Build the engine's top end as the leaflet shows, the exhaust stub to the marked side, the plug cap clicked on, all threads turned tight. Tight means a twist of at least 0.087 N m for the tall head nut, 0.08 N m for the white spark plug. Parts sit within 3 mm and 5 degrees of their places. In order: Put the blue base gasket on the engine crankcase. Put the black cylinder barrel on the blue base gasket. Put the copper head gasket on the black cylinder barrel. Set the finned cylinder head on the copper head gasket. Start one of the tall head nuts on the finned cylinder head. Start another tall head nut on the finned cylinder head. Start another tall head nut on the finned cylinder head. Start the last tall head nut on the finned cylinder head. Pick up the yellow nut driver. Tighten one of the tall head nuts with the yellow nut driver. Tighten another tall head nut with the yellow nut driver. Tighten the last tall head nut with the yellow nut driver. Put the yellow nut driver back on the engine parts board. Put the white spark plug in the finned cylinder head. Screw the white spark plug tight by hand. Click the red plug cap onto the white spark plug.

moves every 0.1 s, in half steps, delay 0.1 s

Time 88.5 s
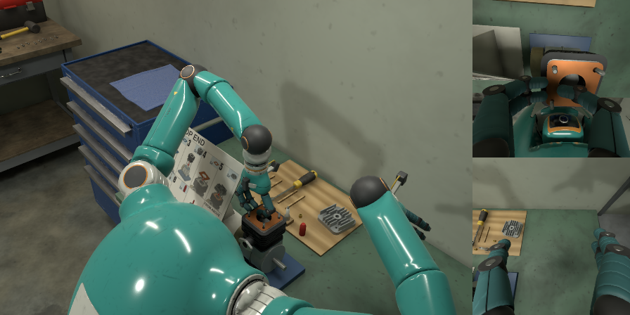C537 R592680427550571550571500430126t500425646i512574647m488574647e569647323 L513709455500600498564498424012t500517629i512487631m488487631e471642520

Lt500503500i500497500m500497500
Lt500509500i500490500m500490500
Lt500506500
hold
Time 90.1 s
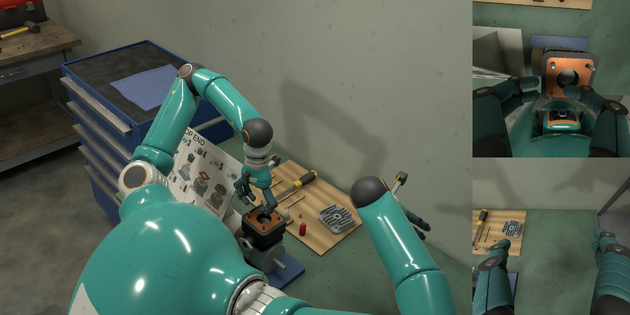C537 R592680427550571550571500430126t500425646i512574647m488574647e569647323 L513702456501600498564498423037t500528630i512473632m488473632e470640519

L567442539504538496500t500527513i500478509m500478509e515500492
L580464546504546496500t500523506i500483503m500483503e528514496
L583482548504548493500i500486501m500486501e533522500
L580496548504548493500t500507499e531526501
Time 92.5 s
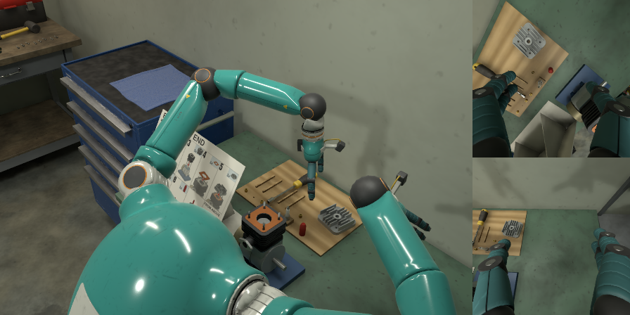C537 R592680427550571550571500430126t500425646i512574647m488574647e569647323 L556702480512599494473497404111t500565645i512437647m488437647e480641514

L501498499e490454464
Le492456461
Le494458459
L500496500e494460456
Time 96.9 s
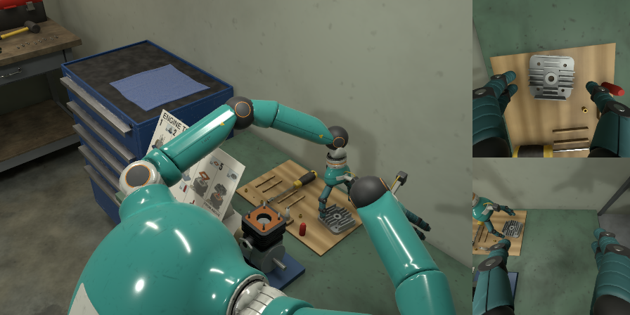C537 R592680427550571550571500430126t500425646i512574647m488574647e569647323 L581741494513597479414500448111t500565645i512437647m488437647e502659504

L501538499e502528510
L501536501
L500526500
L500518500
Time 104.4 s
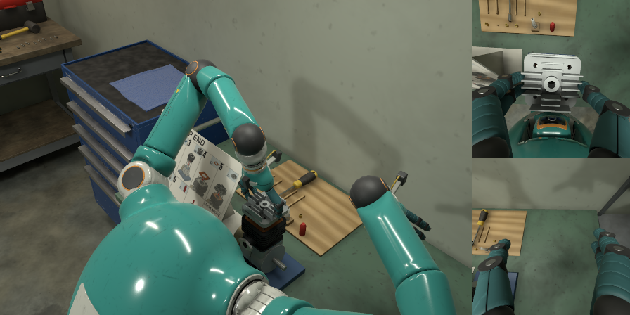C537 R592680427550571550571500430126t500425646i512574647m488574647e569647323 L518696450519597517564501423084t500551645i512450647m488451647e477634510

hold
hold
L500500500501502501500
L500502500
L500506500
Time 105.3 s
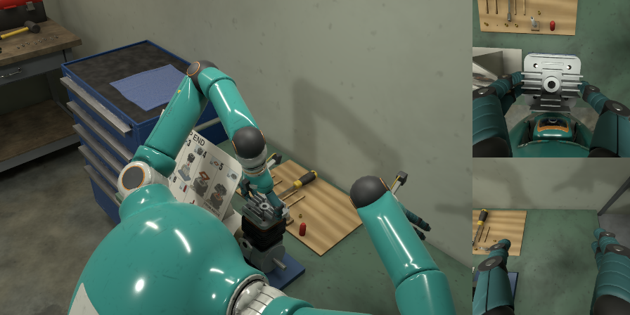C537 R592680427550571550571500430126t500425646i512574647m488574647e569647323 L518698450519597517564502423084t500551645i512450647m488451647e478635510

hold
hold
hold
L499506499
L498512496
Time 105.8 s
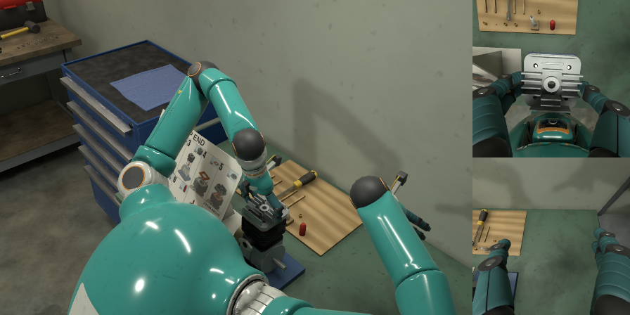C537 R592680427550571550571500430126t500425646i512574647m488574647e569647323 L518699450519597517564502423084t500551645i512450647m488451647e479635510

L500510497499498501500
hold
hold
hold
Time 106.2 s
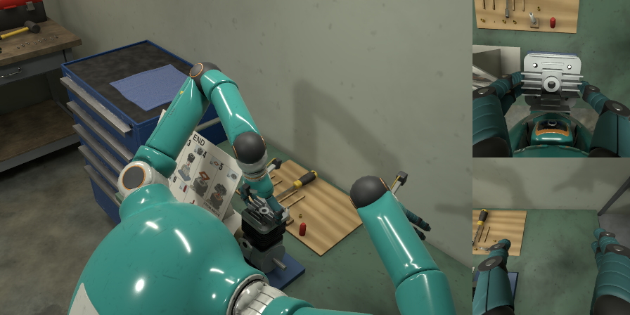C537 R592680427550571550571500430126t500425646i512574647m488574647e569647323 L518701450518597517564502423084t500551645i512450647m488451647e480636510

L499498499
L499500499
L499502499500502497500
L499504499
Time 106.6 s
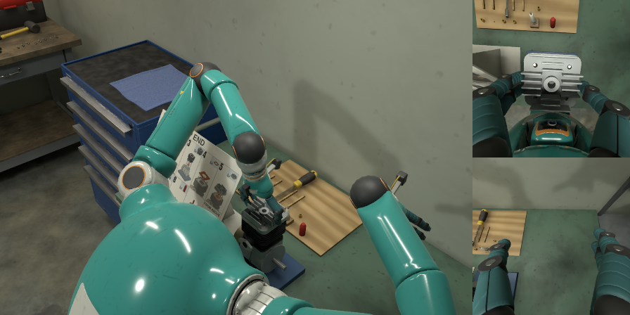C537 R592680427550571550571500430126t500425646i512574647m488574647e569647323 L518701450518597517564501423084t500551645i512450646m488451647e480636510

L499504499
hold
L499502499
hold
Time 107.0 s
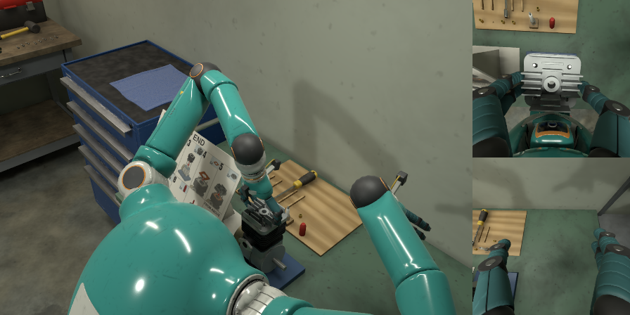C537 R592680427550571550571500430126t500425646i512574647m488574647e569647323 L518702450519597517564501423084t500551645i512450647m488451647e480636510

hold
L499498499
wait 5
L499500499t500483500i500514500m500514500
Lt500495500i500504500m500504500
Lt500501500i500499500m500499500
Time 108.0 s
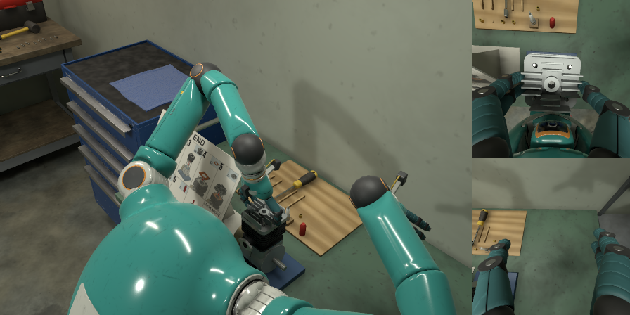C537 R592680427550571550571500430126t500425646i512574647m488574647e569647323 L517702450519597517564501423084t500552646i512450647m488450647e480637510

Lt500502500i500498500m500498500
Lt500503500i500497500m500497500
Lt500504500i500496500m500496500
Lt500509500i500488500m500488500
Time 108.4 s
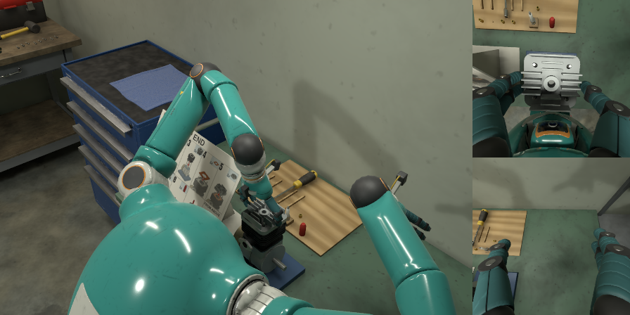C537 R592680427550571550571500430126t500425646i512574647m488574647e569647323 L517702450519597517564501423091t500555645i512447647m488447647e480637510

Lt500518500i500485501m500485501
L501500501t500514501i500486501m500484500
Li500493500
Lt500502500i500494499m500495499
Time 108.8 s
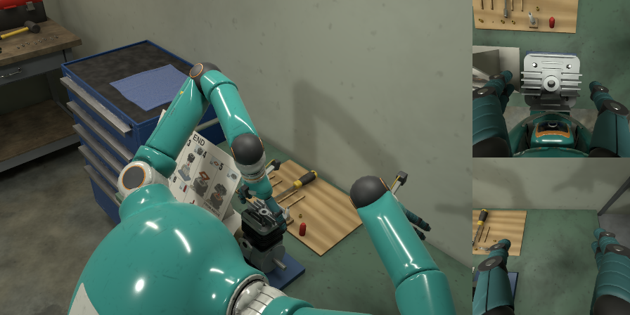C537 R592680427550571550571500430126t500425646i512574647m488574647e569647323 L517702450519597517564501423125t500572646i512430647m488429647e480637510

Lt500504499
Lt500503499
L500494500i500499500m500499500
L499480499
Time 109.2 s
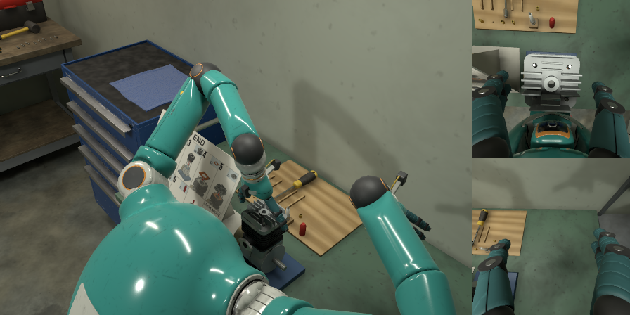C537 R592680427550571550571500430126t500425646i512574647m488574647e569647323 L517702450519597517564501423126t500575645i512426647m488427646e480637510

L500462506500496500500t500493500i500507500m500508500
L506442527503490500500t500488500i500512500m500513500
L511434553504482498500t500488500i500511500m500512500
L515444579504470498500t500491500i500511500m500511500
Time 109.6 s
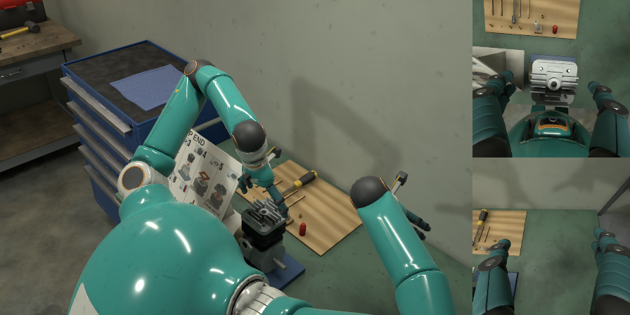C537 R592680427550571550571500430126t500425646i512574647m488574647e569647323 L518692454519596519567501426113t500566646i512435647m488437647e477635510

L519458595507464498500t500493500i500511500m500512500
L522466604508462497500t500495500i500511500m500512500e463502520
L522474604508460497500t500494500i500511500m500512500e467504519
L523486602510456498500t500493499i500511497m500512494e481508515
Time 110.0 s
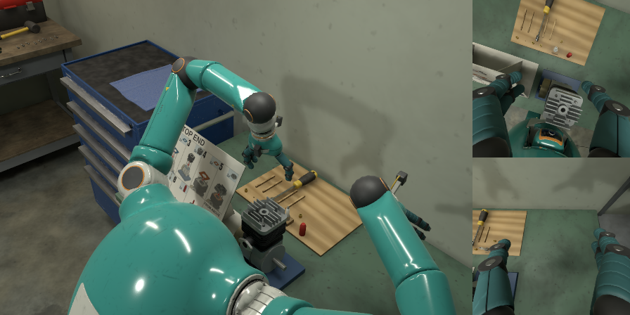C537 R592680427550571550571500430126t500425646i512574647m488574647e569647323 L523683474514595527584503446091t500557646i512448647m488450647e468635515

L522510595508454500500t500492500i500511493m500512490e495514512
L519544580511454499500t500492500i500512487m500512485e509518511
L516576560511454499500t500491497i500512487m500511489e523526510
L512596540510458501500t500491493i500511491m500510494e533532508
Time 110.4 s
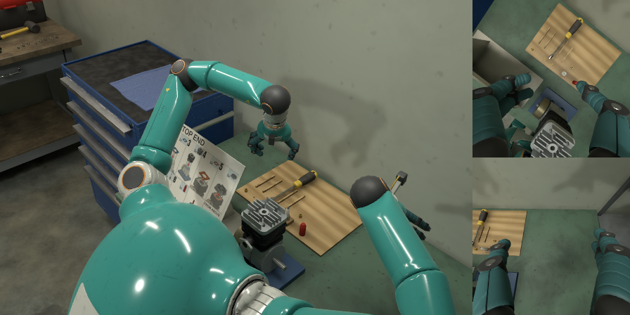C537 R592680427550571550571500430126t500425646i512574647m488574647e569647323 L527688493503593537597505478065t500548646i512465637m488467634e466638519

L510608528509460502500t500491489i500510496m500510498e540536507
L508608524509462502500t500488487i500509499m500511500
L508608524509462502500t500489491i500506500m500505500
L508610524507462501500t500492495i500505500m500505500
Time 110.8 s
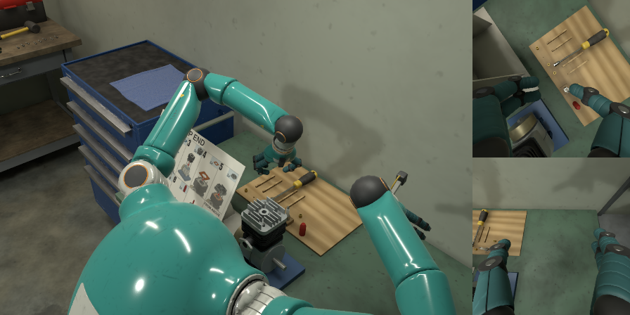C537 R592680427550571550571500430126t500425646i512574647m488574647e569646323 L529711499490590541599508508038t500533632i512477631m488479631e474645520

L507608525507462501500t500494499i500505500
L507602525507464501500t500495500m500502500e540548498
L507588522507470501500t500492500
L506562514504478501500
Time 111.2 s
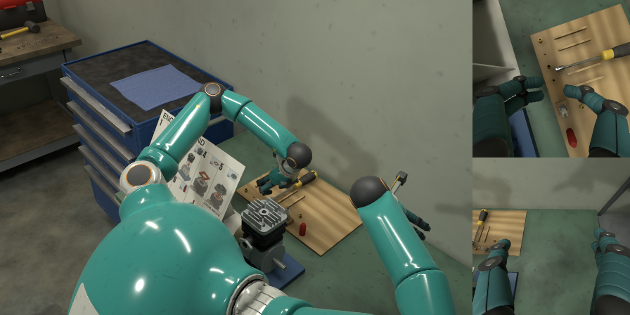C537 R592680427550571550571499430126t500425646i512574647m488574647e569646323 L530733505477588542593508535026t500525630i512482631m488482631e483657521

L502538507503488500500t500495500
L500516503t500499499i500502499m500502499
Li500500499m500500499
L500498500500500500500t500499500m500499500
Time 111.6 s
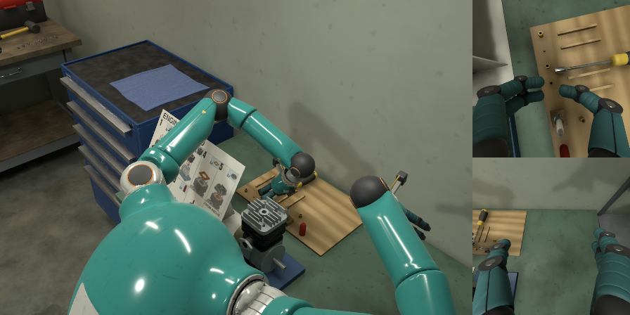C537 R592680427550571550571500430126t500425646i512574647m488574647e569647323 L530740506473587541590508543020t500520629i512483630m488483630e487662520

Li500499500m500499500
B500501500
B500506500
L500500500 B500513500
B500520500
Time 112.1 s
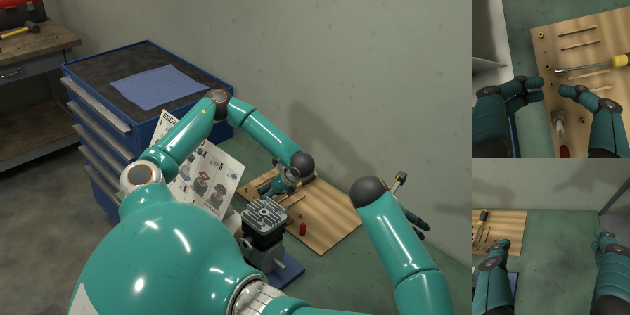C537 R592680427550571550571500430126t500425646i512574647m488574647e568647324 L530740507473587542590508543019t500519630i512482630m488482630e486662521

B499526500
B499531500
B500533500
B500533500
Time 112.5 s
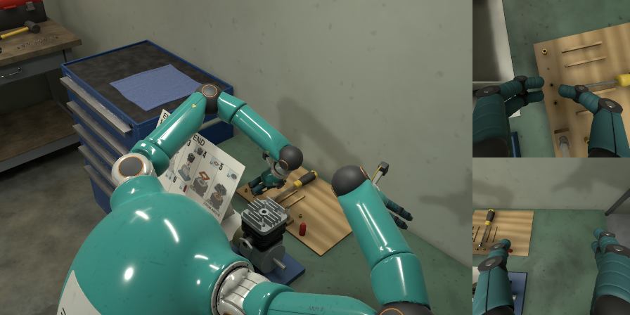C537 R584680436550571550571500430126t500425646i512574647m488574647e561647332 L522740516473587541590508543019t500519630i512482630m488482630e480662529

B499531500
B499527500
B500522500
B500516500
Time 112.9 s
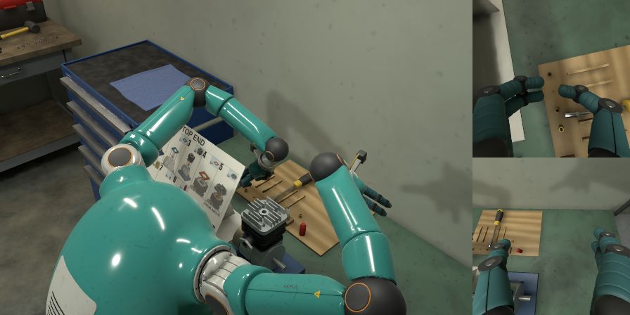C537 R575680446550571550571499430126t500425646i512574647m488574647e552647342 L513740526473587541590508543019t500519630i512482630m488482630e471662539

B500508500
hold
hold
hold
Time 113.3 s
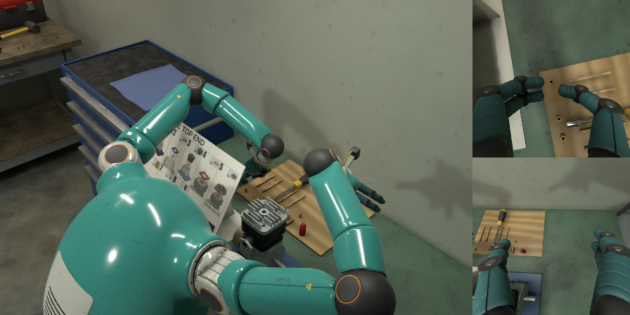C537 R573680449550571550571499430126t500425646i512574647m488574647e549647345 L511740528473587541590508543019t500519630i512482630m488482630e468662542

hold
hold
hold
hold
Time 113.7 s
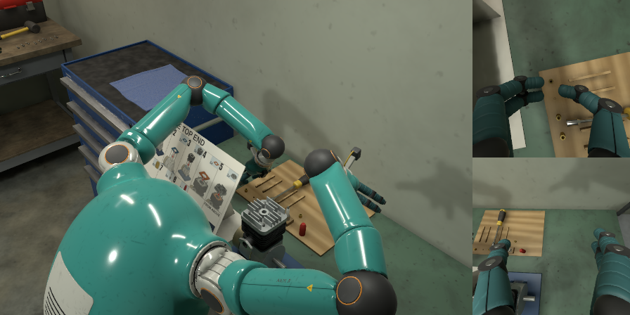C537 R573680448550571550571500430126t500425646i512574647m488574647e550647345 L511740528473587541590508543019t500519630i512482630m488482630e468662542

R500498500 L500498500
R499484499e490478496 L500484500e495510509
R497464497501500499500e477450493 L500464500501500499500e488514513
R499454499e469428493 L499454501e486506509
R500462500e467428497 L499464501e489506503
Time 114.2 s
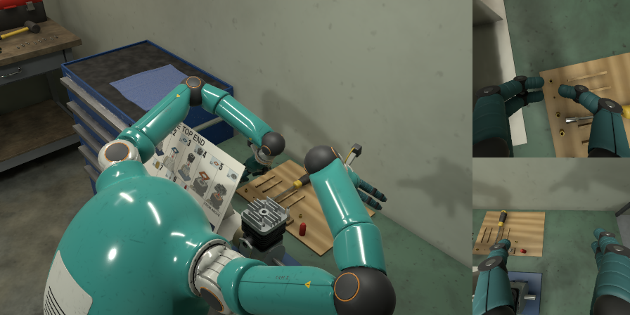C537 R573676448550570550571500430126t500425646i512574647m488574647e547642344 L511736528473587542590507543019t500519630i512482630m488482630e467663543

R501482501499500501500e476446503 L500484500e494518503
R503502503e489474503 L499504499500500503500e499530504
hold
hold
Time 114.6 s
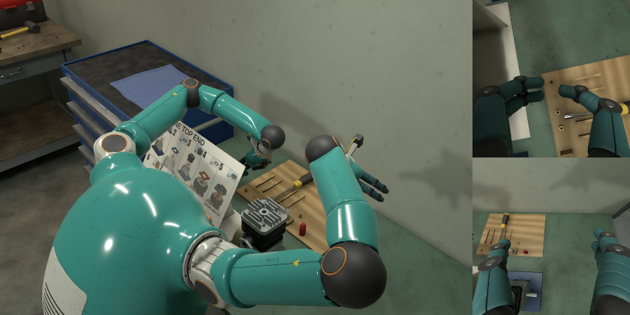C537 R573672448550571550571499430126t500425646i512574647m488574647e542630344 L511732528473587542590507543019t500519630i512482630m488482630e465666544

R499498499500500500500 L501496501500500500500
hold
L499502501500498500500
L499506501500492500500
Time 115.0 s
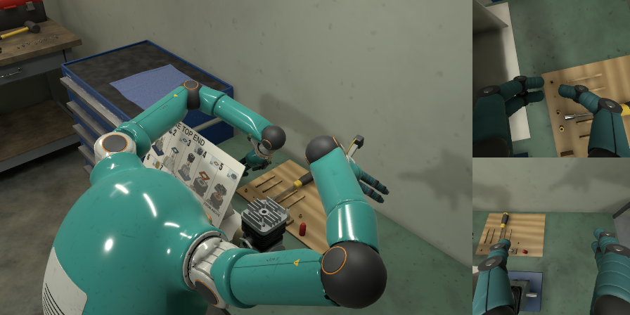C537 R573672448550571550571500430126t500425646i512574647m488574647e542630344 L511732528473587541590508543019t500519630i512482630m488482630e465667544

L497514503500482500500e504492496
L494524503499468499500e507482493
L495530506500458497500e508480491
L492538509499452499500e511488491
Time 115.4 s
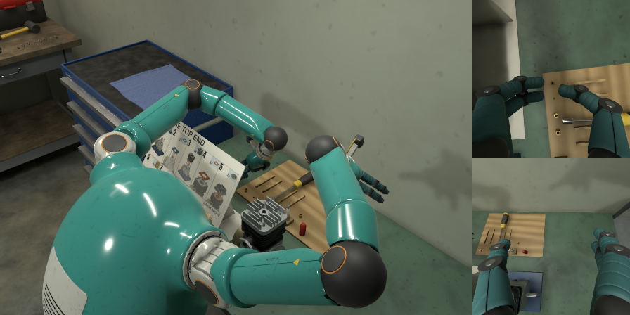C537 R573672448550571550571500430126t500425646i512574647m488574647e542630345 L510735528467587537583508555019t500519630i512482630m488482630e466666543

L492542509499454499500e506506497
L493550507499464499500e506526500
L496552504500478500500
L499540501500490500500
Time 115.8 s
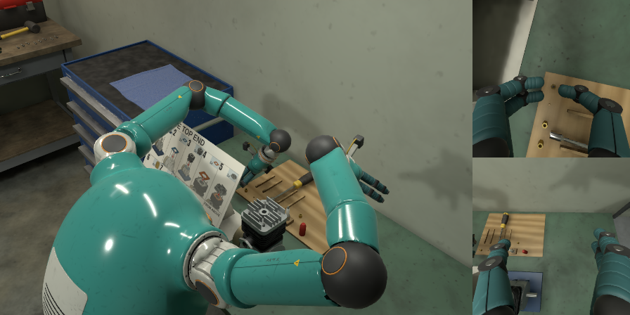C537 R573672448550571550571500430126t500425646i512574647m488574647e542630344 L509744529458587524562508578019t500519630i512482630m488482630e468667542

L500522500
R500498500 L500508500
hold
hold
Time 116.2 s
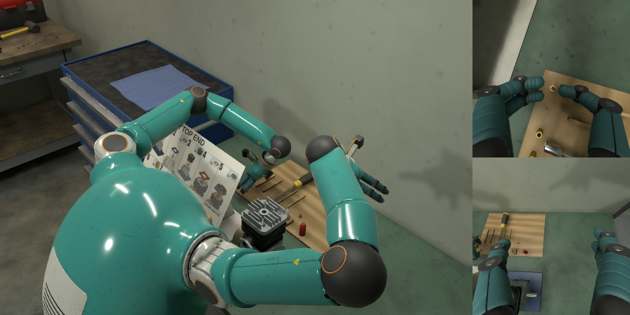C537 R573672448550571550571500430126t500425646i512574647m488574647e542630345 L508750530456587522558508581019t500519630i512482630m488482630e469671542

hold
L500500500
L499504501501498499500
L497508503
L497510503503498500500
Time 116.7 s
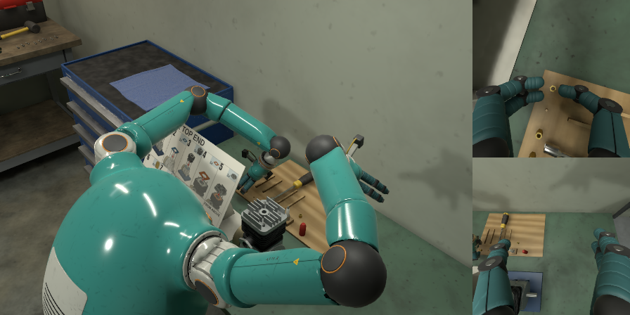C537 R573672448550571550571500430126t500425646i512574647m488574647e542630345 L508751530457587522558507581019t500519630i512482630m488482630e468671542

L499512504
L499512501500498500500
L500510500
L500510500
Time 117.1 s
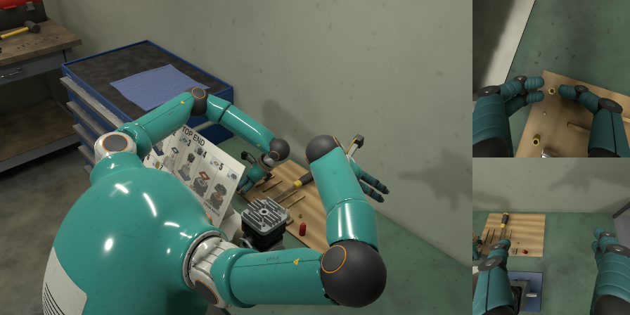C537 R573672448550571550571500430126t500425646i512574647m488574647e542630345 L508753530456587523557507582019t500519630i512482630m488482630e468672542

L500508500
L500508500
L500506500
L500506500
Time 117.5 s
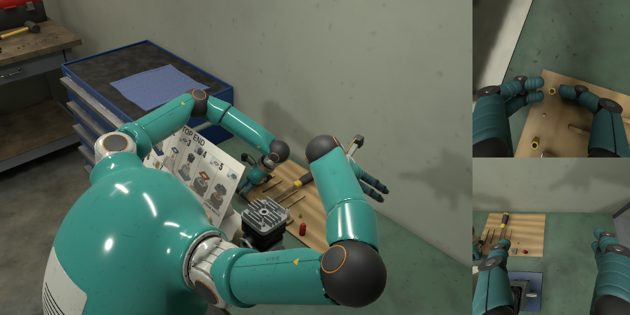C537 R573672448550571550571500430126t500425646i512574647m488574647e542630345 L508755530456587522556507582019t500519630i512482630m488482630e469673542

L500506500
L500506500
L500500500m500500501
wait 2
Lm500500502
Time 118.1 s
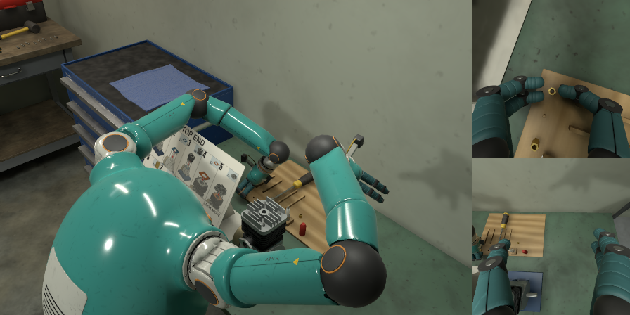C537 R573672448550571550571500430126t500425646i512574647m488574647e542630345 L508755530457587522556507582019t500519630i512482630m488483630e469674542

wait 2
L501496501m500499501
L501492501t500496500i500504501m500504501
Lt500495500m500506500
Li500505500m500506499
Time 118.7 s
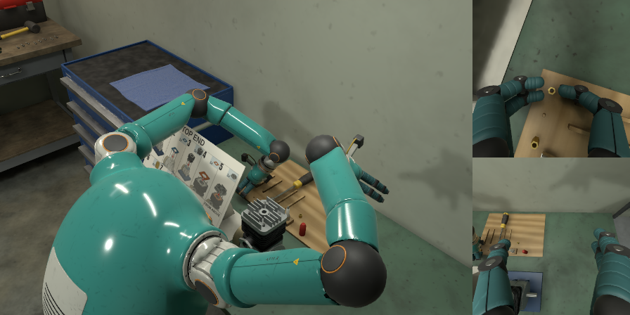C537 R573672449550571550571500430126t500425646i512574647m488574647e542630345 L508754530456587522556507582018t500518630i512483630m488483631e469673542

Lt500496500i500505500m500506499
Lt500497500i500505500m500506500
Lt500497500i500505500m500505500
Lt500499500i500505500m500502500
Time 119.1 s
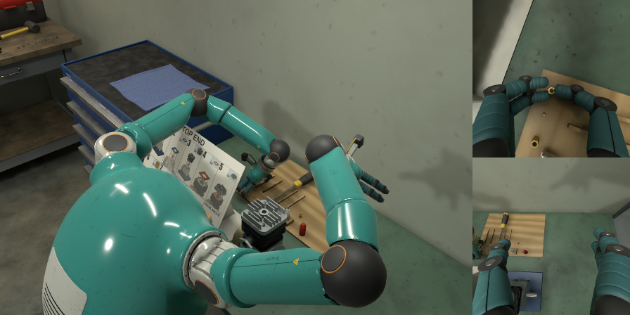C537 R573672448550571550571500430126t500425646i512574647m488574647e542630345 L508754530456587522556507582006t500512630i512489631m488491631e469673542

Lt500501499i500505500m500500499
Lt500498498i500501499m500503498
hold
Lt500497499m500504499
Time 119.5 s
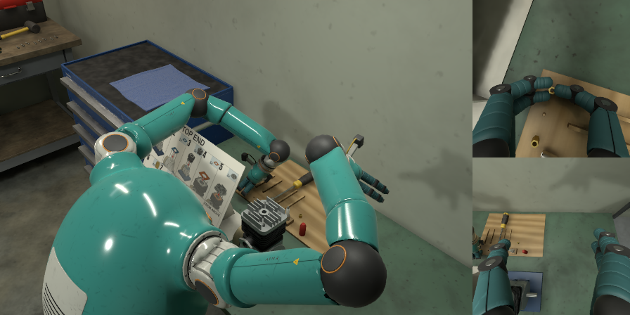C537 R573672448550571550571500430126t500425646i512574647m488574647e542630345 L508754530457587522556507582003t500513630i512494631m488491631e469673542

hold
hold
L499498501
L499490501
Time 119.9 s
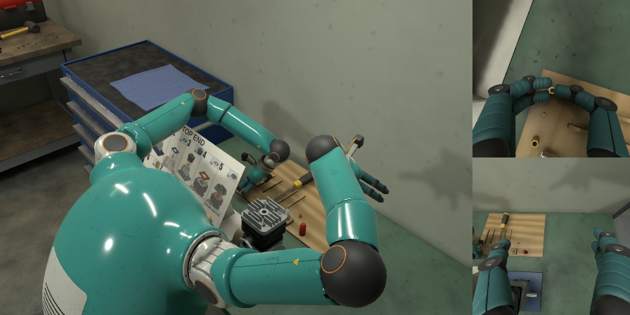C537 R573672448550571550571500430126t500425646i512574647m488574647e542630345 L508754530457587522556507582003t500513630i512493630m488492632e469673542

L500470500
L500448497500502500500
L500420494500514500500
L501398493500526500500
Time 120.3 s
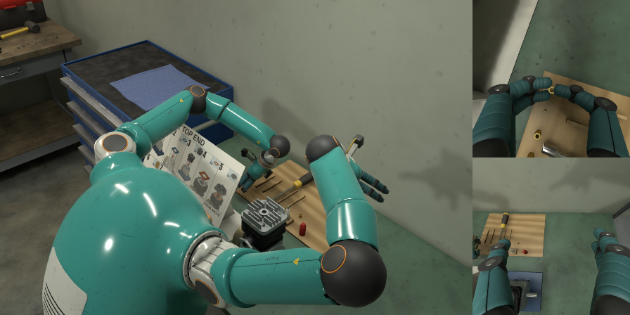C537 R573672449550571550571500430126t500425646i512574647m488574647e542630345 L508750530457587523557507582003t500512630i512493630m488491632e468669543

L501392490500536500500e484414491
L499398489501542501500e484410485
L499402486501546501500e479414484
L498406487501546501500e474424484
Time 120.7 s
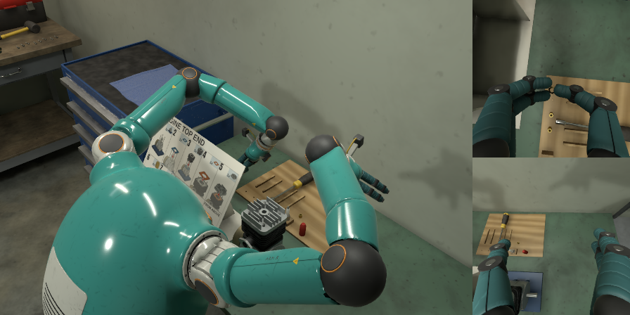C537 R573671449550571550571500430126t500425646i512574647m488574647e542630345 L508726529465587533576506565003t500512630i512493630m488492632e464653541

L499404489500546500500e468432487
L499408489500546500500e465434485
L501402490500546500500e461430481
L499406489501546501500e458440484
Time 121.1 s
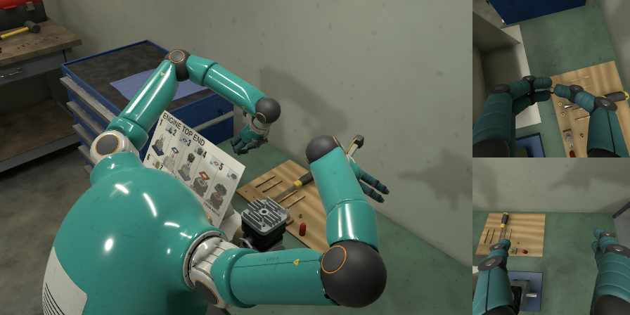C537 R573672449550571550571500430126t500425646i512574647m488574647e542630345 L508706527479587544593505535003t500512630i512493630m488492632e457637538

L498408490500546500500
L498406490500544500500
L497408489500544500500
L501418482500546500500
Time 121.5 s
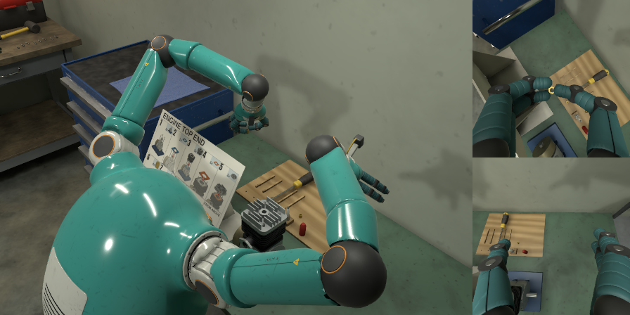C537 R573672448550571550571500430126t500425646i512574647m488574647e542630345 L509685525495587549600505502003t500512630i512493630m488492632e448627536

L506458457500546500500
L512500433501546499500
L516522417501546499500e516492485
L517528413500546500500e528500487
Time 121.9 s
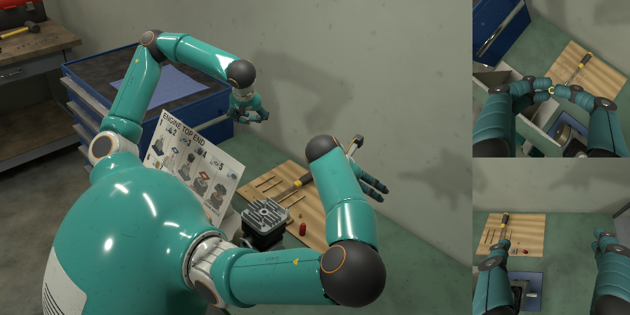C537 R573672449550571550571500430126t500425646i512574647m488574647e542630345 L510676516513587548595504468003t500512630i512493630m488492632e444624535

L517528413500546500500m500505497e535506488
L517530413500546500500
L517530413499546499500
L517530413499546499500
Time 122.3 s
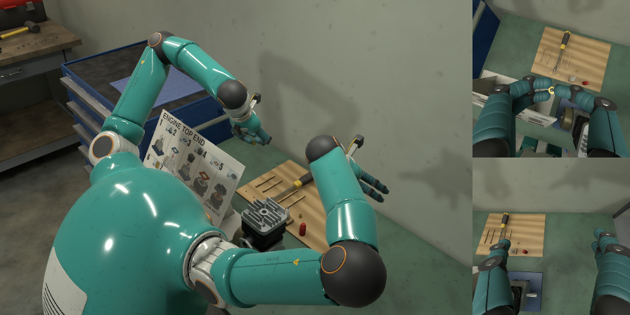C537 R573672449550571550571500430126t500425646i512574647m488574647e542630345 L514682497528587541578504438003t500512630i512493630m488492632e451624532

L517530413499546499500
L517530413500546500500
L517532416500546500500e540508477
L517532418499544499500e538510475
